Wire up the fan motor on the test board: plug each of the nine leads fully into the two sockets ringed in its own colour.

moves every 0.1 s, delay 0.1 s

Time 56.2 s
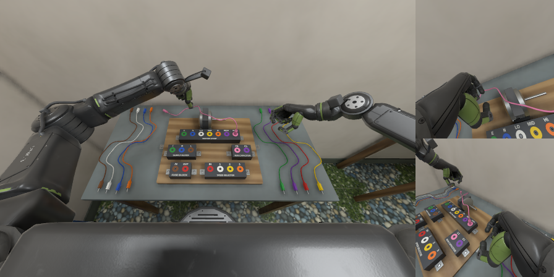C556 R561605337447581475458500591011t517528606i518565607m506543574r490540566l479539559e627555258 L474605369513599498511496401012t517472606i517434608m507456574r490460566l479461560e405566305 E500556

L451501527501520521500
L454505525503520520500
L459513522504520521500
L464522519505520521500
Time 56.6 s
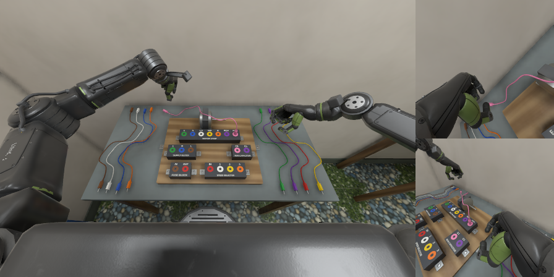C556 R561606337447581475458500591011t517528606i518565607m506543574r490540566l479539559e627555258 L452606381482598499482495402012t517472606i517434608m507456574r490460566l479461560e401561304 E500556

L472533515507520519500
L477542512508520518500e497514495
L483544508508518516500e499514496
L488541506507514513500
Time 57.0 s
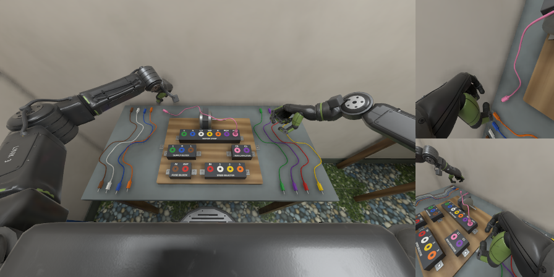C556 R561606337447581475458500591011t517528606i518565607m506543574r490540566l479539559e627555258 L438620389456588516454494411012t517472606i517434608m507456574r490460566l479461560e399564302 E500556

L492535503506510509500
L495526501504507505500
L497516500502504502500
L499507500
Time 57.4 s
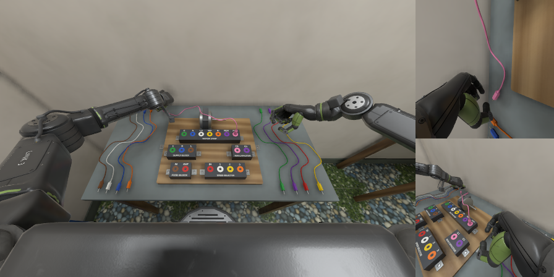C556 R561606337447581475458500591011t517528606i518565607m506543574r490540566l479539559e627556258 L434635392447579531441493420012t517472606i517434608m507456574r490460566l479461560e400571300 E500556

L499502499
hold
hold
hold
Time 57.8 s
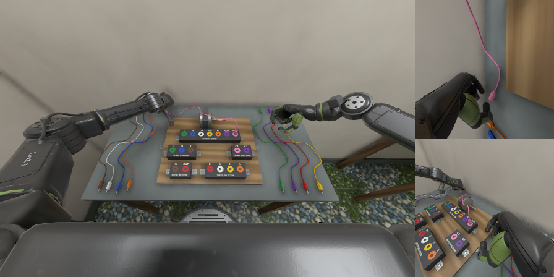C556 R561606337447581475458500591011t517528606i518565607m506543574r490540566l479539559e627555258 L433638392447578533440493420012t517472606i517434608m507456574r490460566l479461560e400572300 E500556

L500500499
L501502499499501499500
L502504498498502498500
L502504498498502497500
L502504498
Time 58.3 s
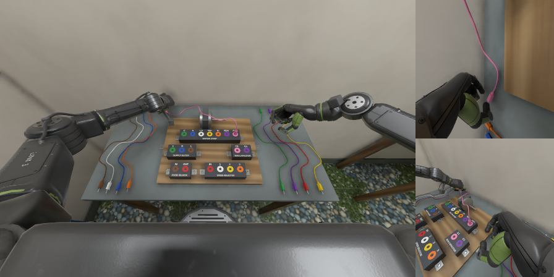C556 R561606337447581475458500591011t517528606i518565607m506543574r490540566l479539559e627556258 L434639392449580532439492421012t517472606i517434608m507456574r490460566l479461560e401572300 E500556

L500503499499501498500
L500504499
L499504499500500500500
L500505499
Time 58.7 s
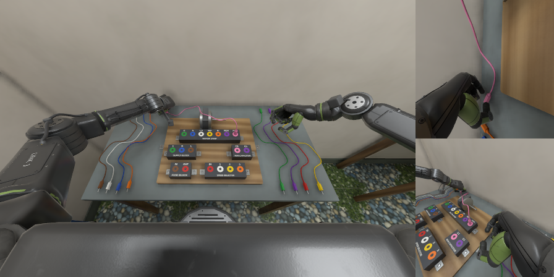C556 R561606337447581475458500591011t517528606i518565607m506543574r490540566l479539559e627556258 L435641392452582531437493422012t517472606i517434608m507456574r490460566l479461560e401573300 E500556

L499504499
L499505499
L499505499
L499505499
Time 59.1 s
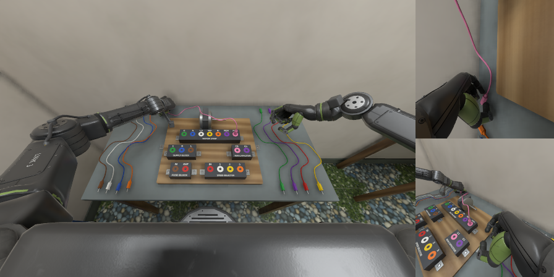C556 R561606337447581475458500591011t517528606i518565607m506543574r490540566l479539559e627556258 L435644392451582531437493422012t517472606i517434608m507456574r490460566l479461560e402574300 E500556

L499504498
L499499499
hold
L499499499i500500501
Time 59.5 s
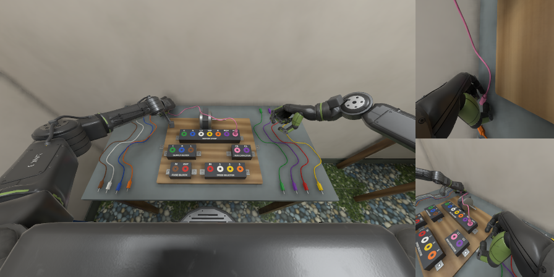C556 R561606337447581475458500591011t517528606i518565607m506543574r490540566l479539559e627556258 L435644392451582531438493422012t517472606i517434607m507456574r490460566l479461560e402575300 E500556

hold
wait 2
L498500499t500495500i500505500
L497501500
L497501500i500505500
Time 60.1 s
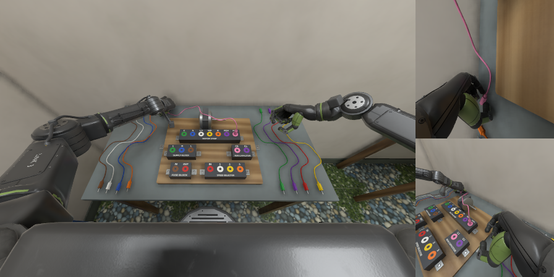C556 R561606337447581475458500591011t517528606i518565607m506543574r490540566l479539559e627556258 L435644392451582532437493422010t517471606i517435608m507456574r490460566l479461560e402575300 E500556

Li500505500
Lt500499500
Lt500499500i500505500
Lt500502500i500501500
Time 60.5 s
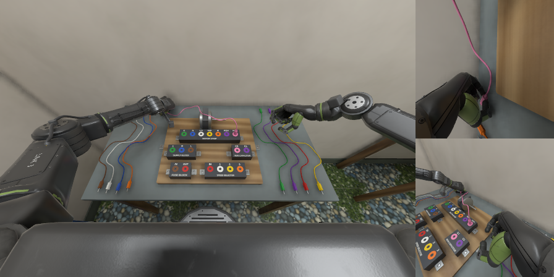C556 R561606337447581475458500591011t517528606i518565607m506543574r490540566l479539559e627556258 L434644392451582532437493422003t517467606i518441608m507456574r490460566l479461560e402575300 E500556

Lt502492495i502509495m500500498r500500498l500500499
Lt503481489i504517489m500500497r500500497l500500497
Lt504475484i505521484m500500497l501500497
Lm500500497r500500497
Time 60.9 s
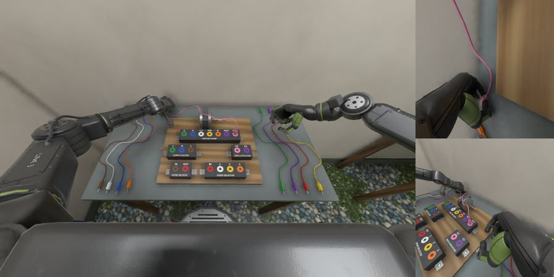C556 R561606337447581475458500591011t517528606i518565607m506543574r490540566l479539559e627556258 L434644392451582532438493422002t518466606i519443607m507456572r490460564l479461558e402575300 E500556

Lt503474483i505523483m500500497r500500497l501499498
Lm500500497l500500498
L499498499m500500497r500500497l500500498
L499494499t503475482i505524482m500500497l500500498
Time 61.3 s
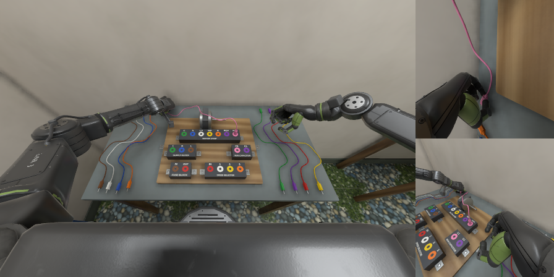C556 R561606337447581475458500591011t517528606i518565607m506543574r490540566l479539559e627556258 L434644392451581532438493422001t518465606i519442608m507456569r490460561l479460555e402575301 E500556

L500486498499500498500t503476483i505523483m500500497r500499497l500499498
L503476496497499495500t502480487i504519487m500500497l500499498
L506466493493499491500t502484490i503516490m500500497r500499497l500499498
L510459489490498486500t501488493i502512493m500500497l500499498
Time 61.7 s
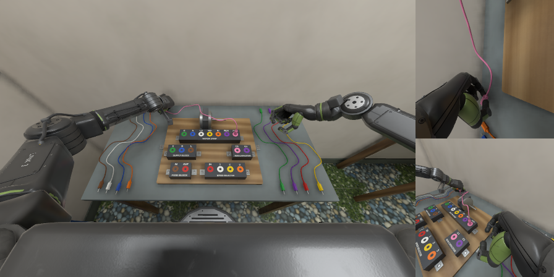C556 R561606337447581475458500591011t517528606i518565607m506543574r490540566l479539559e627556258 L435639391454584529438493422001t518465607i518442608m507456565r490459558l479460553e400572300 E500556

L515453485487497482500t501487492i503513492m500499498r499499498
L520450481484497479500t501484490i503516490l500499499
L526453476483497477500t502481488i504518488m500499500r499498500
L530459472483497477500t503479486i505520486e495487499
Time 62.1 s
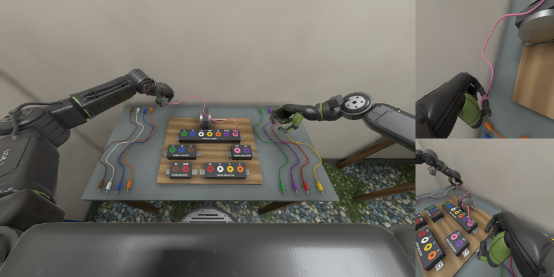C556 R561606337447581475458500591011t517528606i518565607m506543574r490540566l479539559e627556258 L443620385477597511439494421002t518465607i518443608m507456562r490458556l478459551e395563300 E500556

L537470468484497477500t503477484i505522483r500499500
L543479465484496478500t503475482i505524481
L547491462485496479500
L551497460486496479500
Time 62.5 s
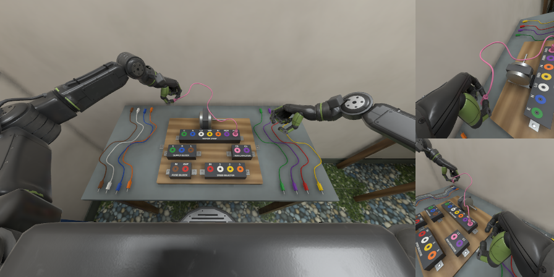C556 R561606337447581475458500591011t517528606i518565607m506543574r490540566l479539559e627556258 L460607371510599487442496419002t518465607i518443608m507455562r490457556l478458551e393560299 E500556

L552500459487495480500t503477484i505522483e501514497
L553500460489494481500
L553500460490494482500t502481487i504518487r500499499
L554500460491494483500t502482488i504517488
